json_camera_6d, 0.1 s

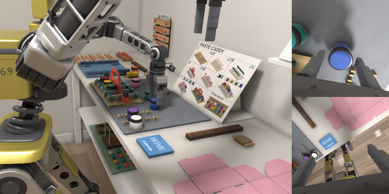R 141 -159 634, -6 93 37, 4 38 -93, 110. L 42 12 1151, -6 93 37, 41 36 -84, 64. Base. Camera 487, 6 -93 -37
{"right": {"position": [0.141, -0.159, 0.634], "rotation": [0.998, 0.039, 0.056, 0.037, 0.375, -0.926], "gripper": 0.110}, "left": {"position": [0.042, 0.012, 1.151], "rotation": [0.912, -0.105, 0.398, 0.407, 0.361, -0.839], "gripper": 0.064}, "base": [0.000, 0.000, 0.000]}

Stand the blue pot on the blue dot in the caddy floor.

{"right": {"position": [0.141, -0.159, 0.634], "rotation": [0.998, 0.039, 0.056, 0.037, 0.375, -0.926], "gripper": 0.110}, "left": {"position": [0.042, 0.011, 1.150], "rotation": [0.912, -0.106, 0.397, 0.408, 0.361, -0.839], "gripper": 0.044}, "base": [0.000, 0.000, 0.000]}
